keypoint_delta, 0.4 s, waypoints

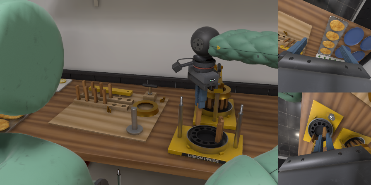R 192 420 783, 0 100 1, -31 -1 95, 11. L -492 266 936, 0 100 0, -99 0 15, 110. Camera 582, -1 43 90, 100 2 0

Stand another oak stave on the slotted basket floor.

R536510441494499507506500487 L500500500500500500500500500
